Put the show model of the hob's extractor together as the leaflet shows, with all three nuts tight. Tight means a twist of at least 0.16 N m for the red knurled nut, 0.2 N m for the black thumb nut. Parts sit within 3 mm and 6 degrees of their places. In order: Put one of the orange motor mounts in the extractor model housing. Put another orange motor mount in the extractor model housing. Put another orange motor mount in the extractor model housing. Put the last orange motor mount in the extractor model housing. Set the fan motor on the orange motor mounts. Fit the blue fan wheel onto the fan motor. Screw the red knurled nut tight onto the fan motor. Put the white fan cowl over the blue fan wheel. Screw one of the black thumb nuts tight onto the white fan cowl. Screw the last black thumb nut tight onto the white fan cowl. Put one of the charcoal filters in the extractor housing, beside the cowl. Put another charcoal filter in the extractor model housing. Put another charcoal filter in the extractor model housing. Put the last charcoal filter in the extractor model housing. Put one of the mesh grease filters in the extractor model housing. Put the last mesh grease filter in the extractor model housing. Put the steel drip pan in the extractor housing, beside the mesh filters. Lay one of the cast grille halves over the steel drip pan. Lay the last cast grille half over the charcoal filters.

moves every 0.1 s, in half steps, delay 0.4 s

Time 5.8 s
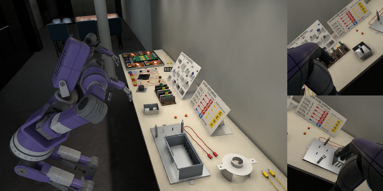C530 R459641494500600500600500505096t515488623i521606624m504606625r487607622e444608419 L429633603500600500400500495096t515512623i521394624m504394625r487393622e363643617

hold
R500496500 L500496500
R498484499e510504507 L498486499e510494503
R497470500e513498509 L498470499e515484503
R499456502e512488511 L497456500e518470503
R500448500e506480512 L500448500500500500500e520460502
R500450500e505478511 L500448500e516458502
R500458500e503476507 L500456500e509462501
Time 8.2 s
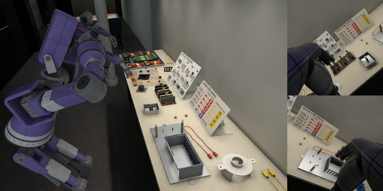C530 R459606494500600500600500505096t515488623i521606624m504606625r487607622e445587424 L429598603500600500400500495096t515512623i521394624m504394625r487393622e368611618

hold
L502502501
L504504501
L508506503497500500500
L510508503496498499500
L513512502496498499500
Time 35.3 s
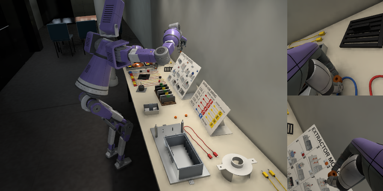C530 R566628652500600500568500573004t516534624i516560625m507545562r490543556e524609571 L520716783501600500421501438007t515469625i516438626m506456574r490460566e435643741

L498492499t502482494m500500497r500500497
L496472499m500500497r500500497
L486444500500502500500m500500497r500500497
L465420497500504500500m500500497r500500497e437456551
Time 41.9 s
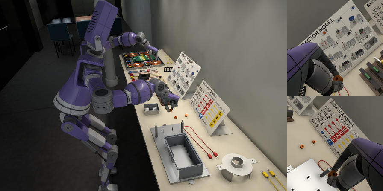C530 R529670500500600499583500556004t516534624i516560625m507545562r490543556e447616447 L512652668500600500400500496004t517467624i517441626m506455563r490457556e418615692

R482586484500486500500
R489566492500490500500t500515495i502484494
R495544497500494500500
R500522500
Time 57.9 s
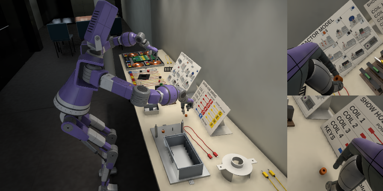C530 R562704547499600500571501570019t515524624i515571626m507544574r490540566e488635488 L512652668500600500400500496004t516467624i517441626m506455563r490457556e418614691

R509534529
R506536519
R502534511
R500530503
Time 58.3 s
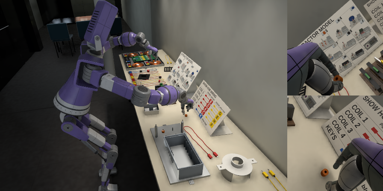C530 R563707550499600500571501570019t515524624i515571626m507544574r490540566e489637490 L512652668500600500400500496004t516467624i517441626m506455563r490457556e418614692

R502524501
R500514500
R500504500
hold
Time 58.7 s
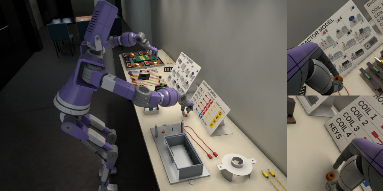C530 R564714553500600500571500570019t515524624i515571626m507544574r490540566e489641497 L512652668500600500400500496004t516467624i517441626m506455563r490457556e418614692

Ri500499500
Rt500502500i500496500
Rt500505500i500494500
R501502498i500494500
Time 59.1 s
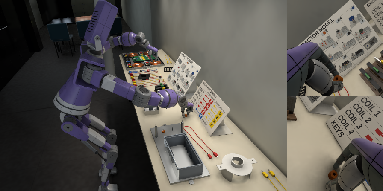C530 R564716554500600500571500570019t515524624i515571626m507544574r490540566e489642498 L512652668500600500400500496004t516467624i517441626m506455563r490457556e418614691

Rt499504500i500493500
Rt499504500i500493500
Rt500504500i501493500
Rt500504500i501492499
Rt501500500i501495499
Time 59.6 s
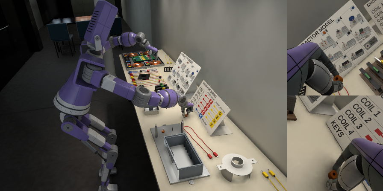C530 R564716554501600500571499570012t515528624i515566626m507544574r490540566e489642498 L512652668500600500400500496004t516467624i517441626m506455563r490457556e418614692

Rt501506498i501491497m500500499r500500499
Rt501514496i502486495m500500497r500500497
R498498499t501519494i503483493
R498482499m500500497r500500497
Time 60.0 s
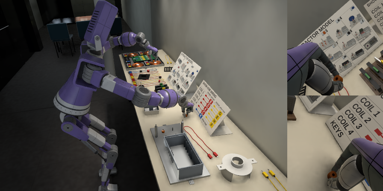C530 R564716554501600500571499570006t515531625i516560626m507544574r490540566e489642498 L512652668500600500400500496004t516467624i517441626m506455563r490457556e418614692

R500460497t502518494i503483494m500500497r500500497
R499432492500506500500m500500497e504458463
R494412484502512501500m500500497r500500497e500446451
R492398477502516501500
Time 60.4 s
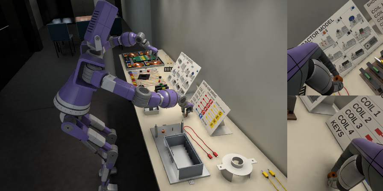C530 R563716553500600500571500570004t515532624i516558625m507544572r490540563e489642498 L512652668499600500400500496004t516467624i517441626m506455563r490457556e418614692

R487396474500516500500m500500497r500501497
R482402460499518502500
R475416443499520502500m500500497r500501498 L500500500
R467446422500520503500
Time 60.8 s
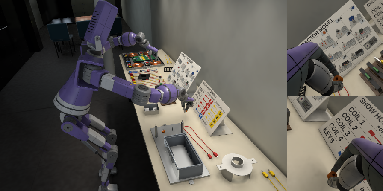C530 R563698550500600501576499565004t515532624i516558626m507544568r490540559e489633488 L512651668500600500400500496004t516467624i517441626m506455563r490457556e418614692

R462474409502518501500m500501498r500501499e448476424
R457490398500518500500
R456498400499516502500
R456502400499516502500
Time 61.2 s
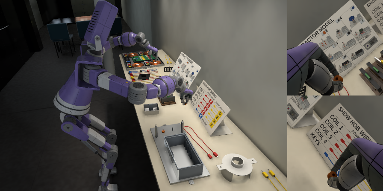C530 R559683542501600500583500556004t515532624i516558626m507544565r490541557e485626479 L512652668500600500400500496004t516467624i517441626m506455563r490457556e418614692

R457502398500516503500
R456510400502518501500
R458522407500518500500
R464548420499520502500
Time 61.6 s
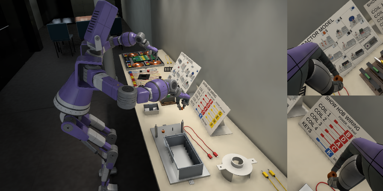C530 R550681522500600500589500545005t515532624i516558626m507545563r490542556e474622464 L512652668500600500400500496004t516467624i517441626m506455563r490457556e418614691

R474574440499522502500
R485592465500520500500
R493592485500516500500t504517494m500500499r500501500
R498570499500510500500
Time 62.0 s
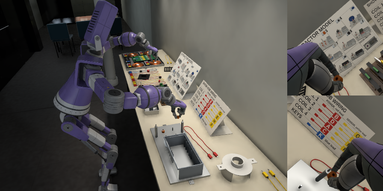C530 R541683502501600500594499533005t515532624i516558626m507545563r490542556e459620452 L512652668500600500400500496004t516467624i517441626m506455563r490457556e418614692

R500550500500508500500e513514509
R500522500e511500505
Re502500501
Rt501516495i503482493
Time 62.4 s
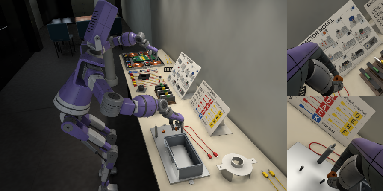C530 R538701496500600500598500521004t516533624i516558626m507545563r490543556e456623451 L512652668500600500400500496004t516467624i517441626m506455563r490457556e418614692

hold
hold
hold
R500504503500500497500
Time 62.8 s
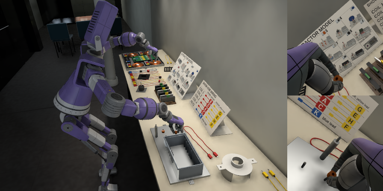C530 R538705496500600501598500519004t517533624i516559626m507545563r490543556e458625452 L512651668500600500400500496004t516467624i517441626m506455563r490457556e418615692

R500508503500500493500
R499512502
R500512500
R500512500t500517494
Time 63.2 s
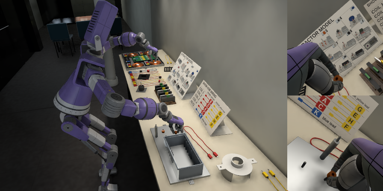C530 R538705496500600500598500519005t517532624i516558626m507545563r490543556e458625452 L512652668500600500400500496004t516467624i517441626m506455563r490457556e418614691

R499512502
R499512502
R500514500
R500514500
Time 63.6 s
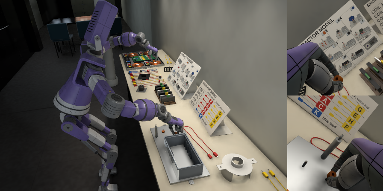C530 R538708496503600500598497519005t517532624i516558626m507545563r490543556e458626453 L512652668500600500400500496004t516467624i517441626m506455563r490457556e418614691

R500512500
R500512500
R500512500
R500510500
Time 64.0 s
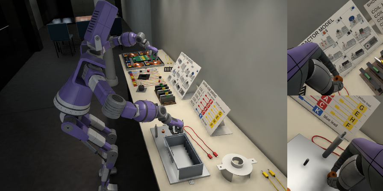C530 R538710496503600501598497519005t515532624i516559626m507545563r490543556e458627453 L512652668500600500400500496004t516467624i517441626m506455563r490457556e418614691

hold
hold
Rt502514496i502486495
Rt501505499i501494499
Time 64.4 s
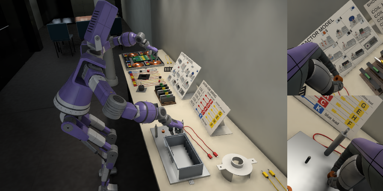C530 R538713496503600500598497519005t515532624i516559626m507545563r490543556e459629454 L512652668500600500400500496004t516467624i517441626m506455563r490457556e418614691

Rt500499500i500501500
Rt500499500
Rt500498500i500501500
Rt500498500i500502500
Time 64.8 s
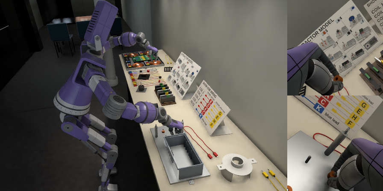C530 R538713496503600500598497519005t515532624i516559626m507545563r490543556e459629454 L512652668500600500400500496004t516467624i517441626m506455563r490457556e418614691

Rt500495500i499506499m500500501r500500501
Rt500492500i499510499m500499505r500498505
Rt500491500i499507499m500499504r500497506
Rt500493500i499502500m500499507r500498506
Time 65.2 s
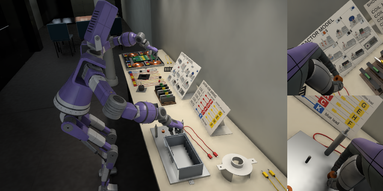C530 R538713496503600500598497519008t515530624i516561626m507545562r490543556e459629454 L512652668500600500400500496004t516467624i517441626m506455563r490457556e418614691

R500500500t500495500i500499500m499500506r500499505
R500484500m500500502
R500462503m500500502r500500502
R499436519500492500500t500503500m500500502
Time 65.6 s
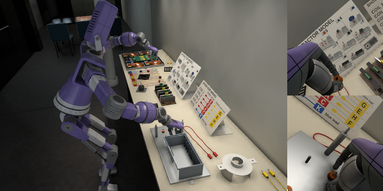C530 R538713496503600500598497519019t515523624i515569625m507544567r490540561e459629454 L512652668500600500400500496004t516467624i517441626m506455563r490457556e418614691

R498422538500482500500t500506500m500500503
R496420561499474502500
R494424577499470502500e518476506
R494438591499468502500
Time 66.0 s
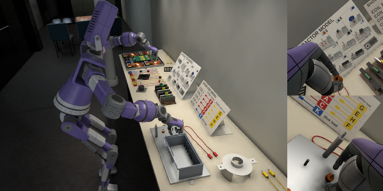C530 R538708497503600500598497519022t515519624i515569625m507544571r490540566e458627453 L512652668500600500400500496004t516467624i517441626m506455563r490457556e418614691

R494450599499470502500
R494460606499470502500
R494462606499470502500
R494464609500470503500
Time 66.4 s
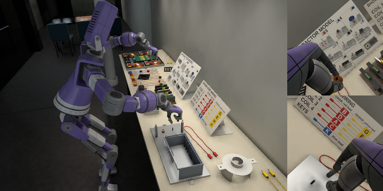C530 R537692510503600500593497537017t515525624i515569625m507544574r490540566e459623453 L512652668499600500400499496004t516467624i517441626m506455563r490457556e418614691

R494462609502470501500
R494466609500468500500e555494554
R494468606499468502500e556490559
R493468610499468502500e557490568
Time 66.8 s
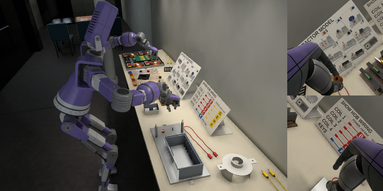C530 R536684531502600500583499556016t515525624i515569625m507544574r490540566e468622458 L512652668499600500400500496004t516467624i517441626m506455563r490457556e418615692

R494472606499470502500e552496569
R494478601500470500500e546498570
R493492589500470500500e538502564
R497512557502476501500e523508543
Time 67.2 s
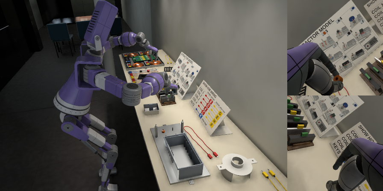C530 R535677553501600500569500573016t515525624i515569625m507544574r490540566e479621469 L512651668500600500400500496004t516467624i517441626m506455563r490457556e418614691

R499526526502484501500
R501522506500492500500
hold
hold
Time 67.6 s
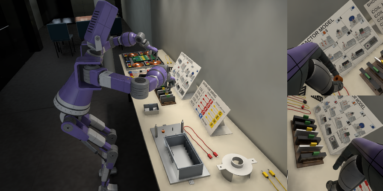C530 R533674573500600499550501586016t515525624i515569625m507544574r490540566e490621485 L512652668499600500400499496004t516467624i517441626m506455563r490457556e418615692

hold
Ri500501500m500500501
Rt500493502i501510502m499501508
Rt500480502i503522502m498509531
Rt500469500i506529500m497534547
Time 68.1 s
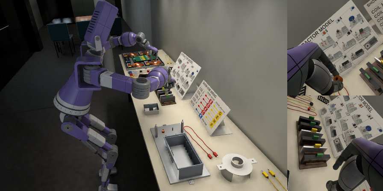C530 R534677574500600499547501588016t515525624i515569625m507544574r490540566e490623486 L512652668500600500400500496004t516467624i517441626m506455563r490457556e418615692

Rt500471497i506523497m500553538
Ri505514497m502551518
hold
Ri502505498m501513499
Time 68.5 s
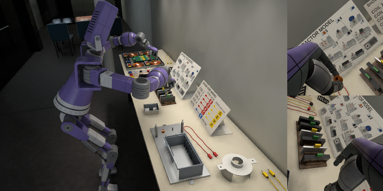C530 R534677574500600499547501588040t515512626i517586628m505547597r490540566e490623486 L512652668500600500400500496004t516467624i517441626m506455563r490457556e418615692

Rm500504499
Rm500502500
B500498506
B499493519
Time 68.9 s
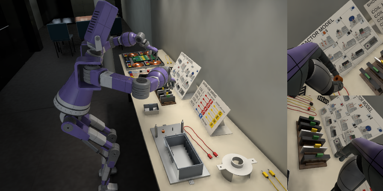C530 R534677574500600499547501588096t515488623i523604625m506604626r490540566e490623486 L512652668500600500400500496004t516467624i517441626m506455563r490457556e418615692

B498486535
Lt501485495i502518493 B497481549
B497476561
B498473571
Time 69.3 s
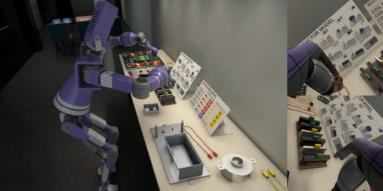C530 R534677575500600499546501589096t515488623i524602626m506607625r490540566e491623486 L511652669499600500400499495004t516467624i517441626m506455563r490457556e417615691

B498471576
B497472575
B497472573
B498475566
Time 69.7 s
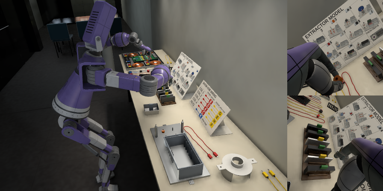C530 R531677587500600499533501594096t515488623i524602626m506607625r490540566e500623492 L495652677500600500402500481004t516467624i516441626m506455563r490457556e401615686

B498479554
B498484541
B499491525
hold
